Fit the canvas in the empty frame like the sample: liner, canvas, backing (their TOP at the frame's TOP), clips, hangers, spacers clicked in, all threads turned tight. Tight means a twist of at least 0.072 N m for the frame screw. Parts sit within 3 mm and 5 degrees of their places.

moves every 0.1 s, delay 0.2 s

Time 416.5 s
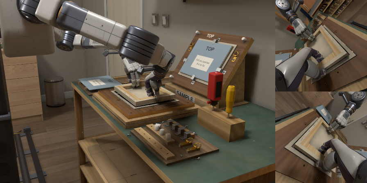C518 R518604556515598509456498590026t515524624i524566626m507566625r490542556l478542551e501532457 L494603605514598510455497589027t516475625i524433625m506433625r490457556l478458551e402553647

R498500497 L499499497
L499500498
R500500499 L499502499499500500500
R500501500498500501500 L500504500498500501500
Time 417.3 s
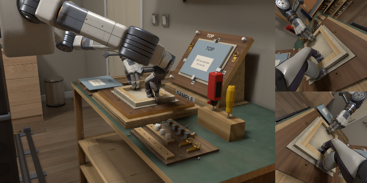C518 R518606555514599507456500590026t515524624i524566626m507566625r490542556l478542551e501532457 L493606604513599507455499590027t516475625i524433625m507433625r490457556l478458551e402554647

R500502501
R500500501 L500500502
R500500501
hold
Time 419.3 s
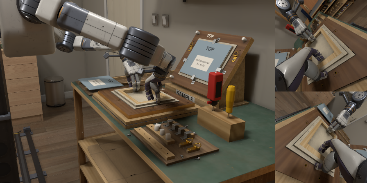C518 R518607556514599506456501590046t515516624i524577626m507577626r490540562l479539556e501533459 L494607605512599506455500589047t515484625i524423625m507422626r490460562l479461556e402555646

R499482500501504501500t500499500i500501500m499501500r500500502l501500502e502489494 L499483501500497500500
R496480499501510503500r500500502e501488490 L496480501498492500500r500499501
R493483498501514503500t500497500i500503500m500503500r500500502 L493482502497489501500t500503500i500497500m500497500r500499501
R494489499501514503500l500500501 L492489503497488501500
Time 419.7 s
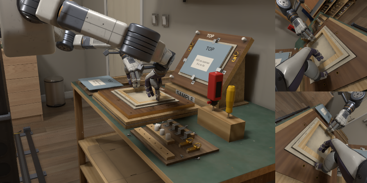C518 R518602556513599506460500591046t515516624i524577626m506578626r490540564l479539558e502530458 L493602605512599507453500588047t515484625i523422625m507422626r490461565l478461560e401553647

R494495499501514503500t500495500i500505500m500505500 L492495504497486501500t500505500i500495500m500495500
R495498499502515503500 L491498505497484501500
R494498498502516503500t500495500i500505500m500505500 L491498505497482501500t500505500i500495500m500495500
R492498497501517504500 L490498504497482501500
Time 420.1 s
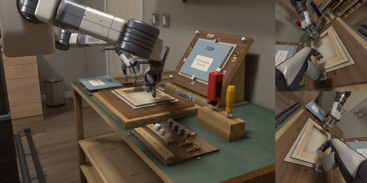C518 R515598555509599505480497598054t515512625i524582626m506582626r490540566l479539560e501527454 L490598606510599504436503577055t515488625i523418625m507418626r490460566l478461560e396553650

R492498498501518504500t500495500i500505500m500505500 L489498504496482501500t500505500i500495500m499495500
R492499499502519504500m500503500 L489499504496481502500
R493499498502519504500t500495500i500505500m500505500 L490499505496481502500t500505500i500495500m500495500
R492499497501519505500 L490498505496482501500
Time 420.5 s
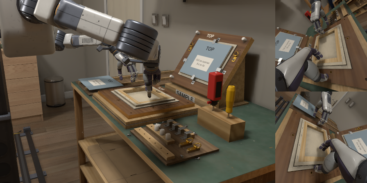C518 R512597554506600505505494600065t515507625i524587626m506587626r490540566l479539560e499527450 L485597608507600501418505557065t515493625i523413625m506413626r490460566l478461560e388553651

R492498498501519504500t500495500i500505500m500505500 L489498505496481501500t500505500i500495500m500495500
R492498498502519504500 L489499505496481501500i500497500
R492498498502520504500t500495500i500505500m500504500 L489499505496481502500t500505500i500496500m500495500
R492499498501519504500e494511497 L489498505497482502500i500497500
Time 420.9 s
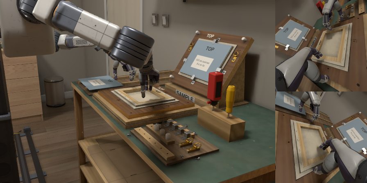C518 R508596553501600507532493594075t515502625i524592626m506592626r490540566l479539560e496531446 L481596610506600497406506533076t515498625i524408625m506408626r490460566l478461560e381555651

R492499498501519504500t501495500i499504500m500505500e495510500 L489498505497481502500t500505500i500495500m500496500
R493499498502519504500e495510500 L489499505496481501500
R492499498502519504500t500495500i500504500m500505500 L489499504496481501500t500505500i500495500m500495500
R491499498502519504500 L489498504496481501500i500497500
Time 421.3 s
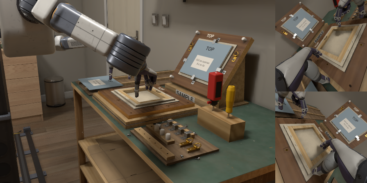C518 R505596552497600509557494582086t515496625i524598626m506597626r490540566l479539560e494536445 L476595612505600493400505506086t515504625i524402625m506403626r490460566l478461560e375557650

R492498498501519504500t500496499i500504499m500505499 L489498504496482502500t501504499i500496499m500495499
R492499498501519504500 L489499505496482502500
R493499498501518504500t500496499i500504499m500504500 L490499505497483501500t500504499i500497499m500496500
R493499498501515504500 L491499504497485501500
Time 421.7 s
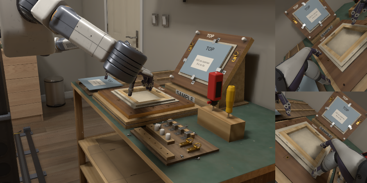C518 R502595551495599513578496563095t515492624i524602626m506603625r490540566l479539560e491541446 L471595613505599488402503478096t515509624i524397625m506397625r490460566l478461560e370560647

R495499498501512503500m500502500 L493499503498488501500i500498500m500498500
R496500499501508502500 L495499501499492501500
R498500500500505501500 L498499501499495501500e500500500
hold
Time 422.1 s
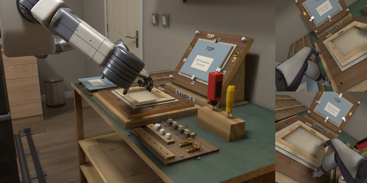C518 R499595551493598516589499545096t515488623i524605624m507606625r490540566l479539560e490546448 L468594615507599486409501459096t515512623i524394624m506394625r490460566l478461560e367562645

hold
hold
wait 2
Lm500501500
Li497500500m499515500
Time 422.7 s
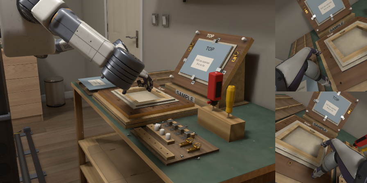C518 R499594551493598516590500543096t515488623i524605624m507606625r490540566l479539560e489547449 L468594615507599485410500456096t515512623i524394624m506394625r490460566l478461560e367562645

Li494500500m498547485
Li493500500m499554465
Li494500500m501540454
Li497500500m502517465
hold
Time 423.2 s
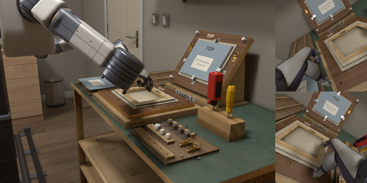C518 R499594551493598516590500543096t515488623i524605624m507606625r490540566l479539560e490547449 L468594615507599485410500456080t515512623i518394624m505440609r490460566l478461560e367562645

hold
hold
Rm500499500
Ri497500500m499485500
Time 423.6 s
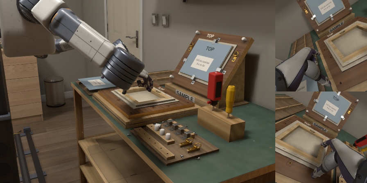C518 R499594551493598516590500543096t515488623i524605624m507606625r490540566l479539560e490547449 L468594615507599485410500456071t515512623i515396624m507457575r490460566l478461560e367562645

Ri494500500m498453485
Ri493500500m499445465
Ri494500500m501459454
Rm502483465
hold
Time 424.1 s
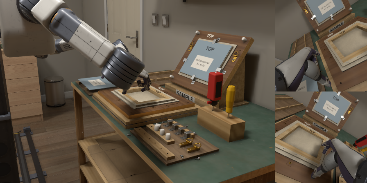C518 R499594551493598516590500543079t515488623i518606624m505560609r490540566l479539560e490547449 L468594615507599485410500456071t515512623i515396624m507457575r490460566l478461560e367562645

hold
hold
hold
hold
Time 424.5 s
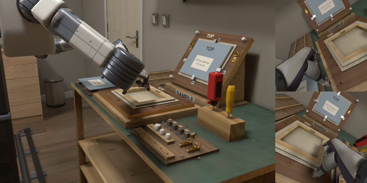C518 R499594551493598516590500543071t515488623i515605624m507543575r490540566l479539560e490547449 L468594615507599485410500456071t515512623i515396624m507457575r490460566l478461560e367562645

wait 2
B500506500
B500515500
L499501501 B500527501
B500537502
B500547502
B500554501
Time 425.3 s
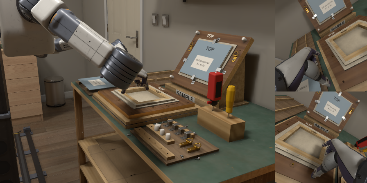C518 R497595555492598517590500543071t515488623i515605624m507543575r490540566l479539560e487547454 L466594619507599486410500456071t515512623i515396624m507457575r490460566l478461560e364562650

B500561501
B500566502
B501568502
B501568502
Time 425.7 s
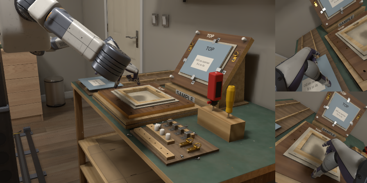C518 R486595576492598516590500543071t515488623i515605624m507543575r490540566l479539560e478547474 L455594640507599485410500456071t515512623i515396624m507457575r490460566l478461560e354562669

B500568502
R500500499 B500565502
B501561502
B501554502
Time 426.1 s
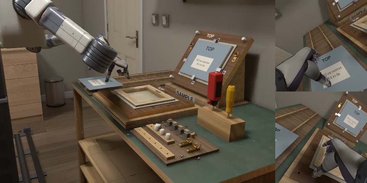C518 R473595603492598516590500544071t515488623i515605624m507543575r490540566l479539560e465547501 L441594667507599485411500455071t515512623i515396624m507457575r490460566l478461560e340562695

B501546502
B501537501
B500527500
B500516500
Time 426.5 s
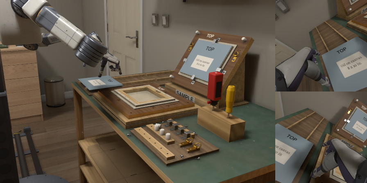C518 R462594625493598516590500544071t515488623i515605624m507543575r490540566l479539560e455547522 L430594689507599485411500455071t515512623i515396624m507457575r490460566l478461560e329562716

hold
hold
hold
hold
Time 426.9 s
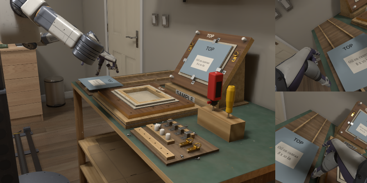C518 R459594632493598516590500544071t515488623i515605624m507543575r490540566l479539560e452547530 L426594696507599485411500455071t515512623i515396624m507457575r490460566l478461560e325562723

hold
hold
hold
hold
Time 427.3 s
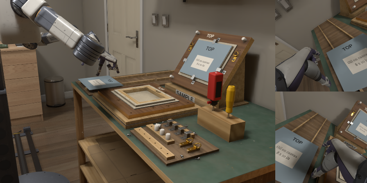C518 R459595631492598516590500544071t515488623i515605624m507543575r490540566l479539560e452547529 L427594695507599485411500455071t515512623i515396624m507457575r490460566l478461560e326562723

hold
hold
hold
hold
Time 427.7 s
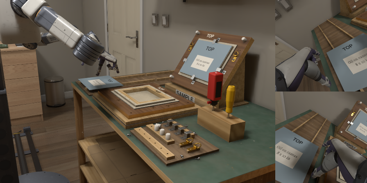C518 R459595631492598516590500544071t515488623i515605624m507543575r490540566l479539560e452547529 L427594695507599485411500455071t515512623i515396624m507457575r490460566l478461560e326562723

hold
hold
hold
hold
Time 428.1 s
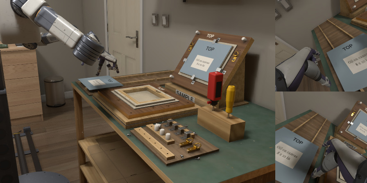C518 R459594631492598516590500544071t515488623i515605624m507543575r490540566l479539560e452547529 L427594695507599485411500455071t515512623i515396624m507457575r490460566l478461560e326562723

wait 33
R500507499 L501507499
R500515498 L501515498
R500524496 L501524497500501500500
R500529495500501500500 L502530496
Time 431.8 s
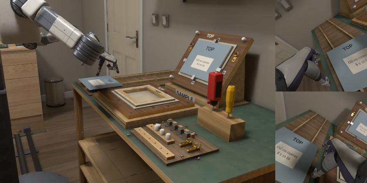C518 R459595631492598516590500544071t515488623i515605624m507543575r490540566l479539560e452547529 L427595695507599485411500455071t515512623i515396624m507457575r490460566l478461560e326563723

R500532494 L502532496499501499500
R499531495 L502531496499501499500
R500525497e495506500 L501525498
R500517499e498504501 L501517499500501500500
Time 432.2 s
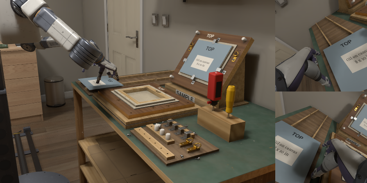C518 R459607629492598516590500544071t515488623i515605624m507543575r490540566l479539560e448551528 L428607693507599485410500456071t515512623i515396624m507457575r490460566l478461560e324566719

R500511500e498503501 L501510500
R499507500e498503502 L501507499
R499503502 L501503497
R498501505 L502501494
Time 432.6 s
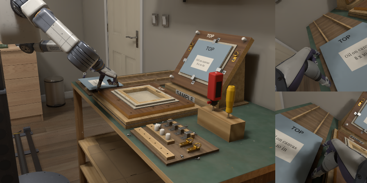C518 R459615629492598516590500544071t515488623i515605624m507543575r490540566l479539560e446553528 L428615693507598484410500457071t515512623i515396624m507457575r490460566l478461560e323568717

R497500507 L503500493
R497499506 L503500494
R498499504 L502500497
R499499503500500500500i501500500
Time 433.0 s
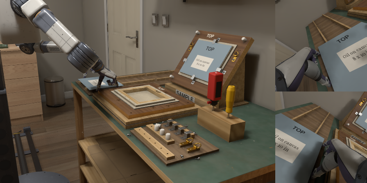C518 R458616630492598516590500544071t515488623i515605624m507543575r490540566l479539560e446554529 L429616691507598484410500457071t515512623i515396624m507457575r490460566l478461560e324569715

Rt502499500 Lt502500500
R499500501t503499500 Lt503500500i502498499
Ri503501500
Rt504500500 Lt504501500
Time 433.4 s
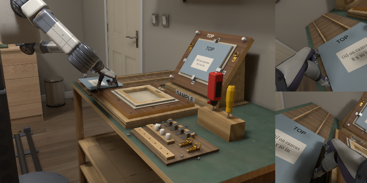C518 R458616631493599515590500543071t513488623i514605623m507543575r490540566l479539560e446555530 L430616690507599484410500457071t513512623i514396624m507457575r490460566l478461560e325570715

Li502496499
Rt504500500
Ri502500500
Rt504499500i502499500 Lt504500500i502497499
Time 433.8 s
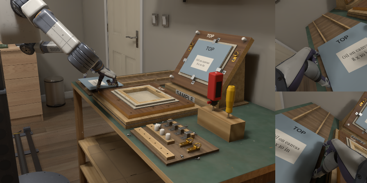C518 R458616631493599515590500543071t514488623i515606623m507543575r490540566l479539560e446555530 L430616690507599484410500457072t514513623i515396624m507457575r490460566l478461560e325570715

Rt504499500i502498501 Lt505500500
Ri502497501 L501499498
R499495502t505500500i503495502 L501495498
R499488502i503495502 L501488498t505500500i502497499
R504479501i503494502 L506479497
R513472500i502494502 L515472495t506500500
